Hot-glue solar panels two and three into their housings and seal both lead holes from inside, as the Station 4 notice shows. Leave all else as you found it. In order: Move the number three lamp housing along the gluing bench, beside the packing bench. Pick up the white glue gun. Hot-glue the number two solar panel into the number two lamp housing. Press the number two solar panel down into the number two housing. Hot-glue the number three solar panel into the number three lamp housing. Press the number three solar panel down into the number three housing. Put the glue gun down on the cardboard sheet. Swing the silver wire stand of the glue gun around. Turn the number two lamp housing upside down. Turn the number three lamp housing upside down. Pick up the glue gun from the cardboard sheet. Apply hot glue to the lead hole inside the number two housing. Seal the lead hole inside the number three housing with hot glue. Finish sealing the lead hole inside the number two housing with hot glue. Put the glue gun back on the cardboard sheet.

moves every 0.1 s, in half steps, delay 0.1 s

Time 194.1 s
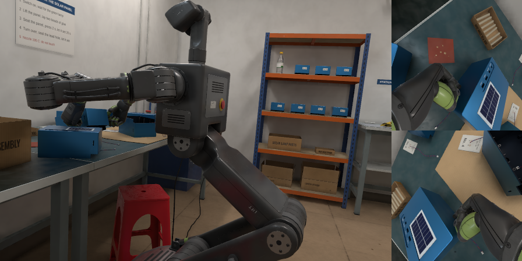C507 R393538591439553440489569572000t521544580i516553626m506543575r490540566l478539560e486508644 L378537556505553585561431539000t521456580i517448626m506456574r490460566l477461560e398506451

R498416490498498501500i501491497 L507416512
R499420492497498497500 L508420514501502497500i501506498
R495442493492498486500 L504442518495502485500i502509497
R490466498487498475500i502491497 L498468521490502472500i502511497
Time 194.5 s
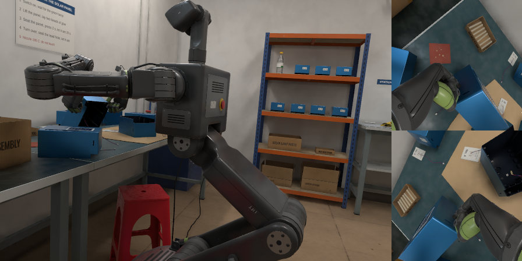C507 R393522591441553440491570571000t521544580i516552626m506543575r490540566l478539560e484501644 L378520557506553584559430540000t521456580i516446626m506456574r490460566l477461560e397499454

R487486499484498468500i502490497 L496488521487502466500i502514495
R487492499484498468500 L496494521487502466500
R488494497484498468500i502488496 L496496521487502466500i502512496
R488498497483498466500 L496500521487502466500i502512496
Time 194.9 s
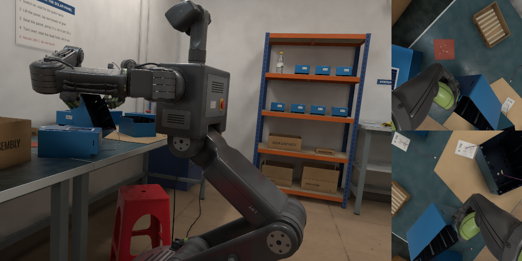C507 R392520594453559434509577563000t521544580i518549625m506543575r490540566l478539560e477497641 L376519559519559578541423548000t521456580i517449625m506456574r490460566l477461560e395495463

R480506500484498468500 L489508525487502466500i502510497
R469518503485496472500i501491497 L478518529488502468500i502511496
R456532509488496479500 L466534532492502477500
R448544510493498490500 L461544535495502489500i501508497
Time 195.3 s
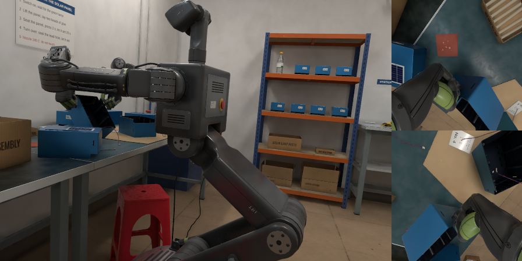C507 R388523597468561427527580554000t521544580i518547624m506543575r490540566l478539560e469496635 L371522562534560572523420556000t521456580i518453624m506456574r490460566l477461560e394494476

R449552507501500506500 L460550533502502505500
R450558507506498519500i500497499 L466554532511502519500
R458562503512498527500 L473560529515502528500
R463564501514498531500 L476560526516502530500
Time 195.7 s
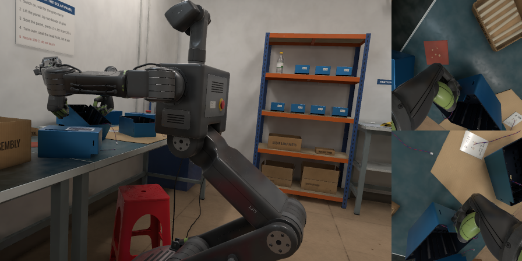C507 R377534602464560428522580556000t521543581i518544623m506543575r490540566l478539560e463499630 L360534567530561574527421554000t521456580i518455624m506456574r490460566l477461560e395497483

R471554499513498529500i500496498 L484550522515502528500i501505498
R478544494509498526500i500496498 L491538519513502525500
R489524490505500517500i500497499 L500520515509502516500
Ri500496498 L507506510i501504498
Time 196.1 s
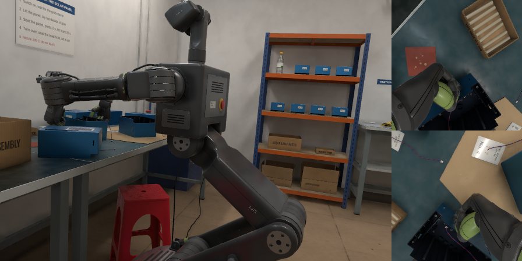C507 R372546605453559434507577563000t521544580i517547624m506543575r490540566l478539560e467507633 L355544569519559579542423547000t521456580i518455624m506456574r490460566l477461560e395505478

L508498509
Ri500495498
R497496488i500496499 Li499501500
R499492494i500496499 L506492504i499500500
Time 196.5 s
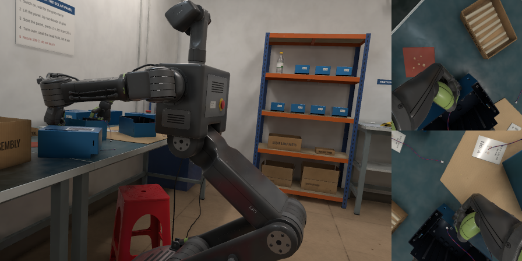C507 R372546604452558434507577563000t521544580i517548625m506543575r490540566l478539560e468508633 L355544569518559579543423547000t521456580i518455623m506456574r490460566l477461560e395506478

R505484507i501494498 L501484493
R507458512 L496456486i500502499
R507420510 L494420487
R505394507i500501500 L498394490i500499500
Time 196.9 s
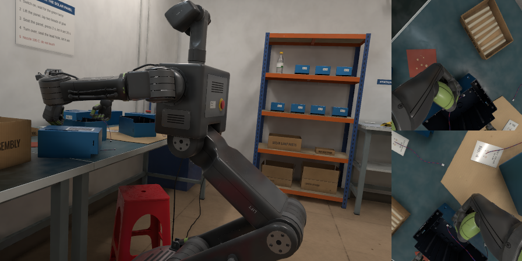C507 R372540606452558434506577563000t521544580i518544623m506543575r490540566l478539560e469506634 L354539568519558579544423546000t521456580i518456623m506456574r490460566l477461560e395505476

R506386508i500502501e490440498 L497384488i499496502e497440508
R507400510 L495398489e501444508
R507426510 L498426490i500498501e501458508
R502454505i499502501 L499456494i500499500
